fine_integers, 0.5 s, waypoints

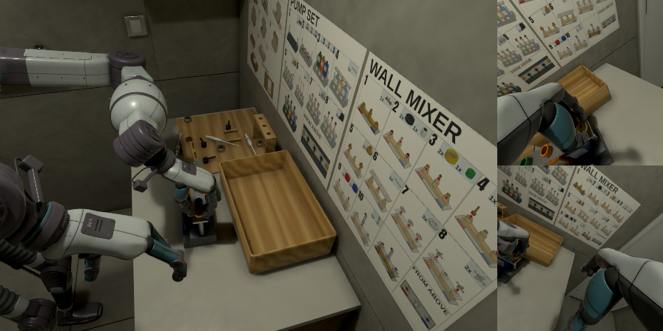R 613 -354 1210, 1 0 -100, 100 0 1, 119, tips 21 -14 152, 30 130 154, 6 130 154. L 705 -97 1037, -2 -4 -100, -100 -7 2, 18, tips 21 -39 153, 34 -77 154, 9 -77 154. Camera 765 -637 1711, 10 72 -69, 99 -11 2
61271,-35371,121015,22184,22204,83,11900,2131,-1370,15187,2994,12971,15356,576,13033,15449,70546,-9668,103691,22668,-21119,192,1757,2131,-3861,15298,3355,-7662,15420,895,-7653,15436

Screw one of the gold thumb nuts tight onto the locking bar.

61241,-35396,120993,22220,22212,-3,11900,2124,-1353,15192,2996,12954,15362,572,13023,15453,70509,-9760,102898,22667,-21122,199,352,2183,-4907,15073,3286,-7273,15320,846,-7077,15232
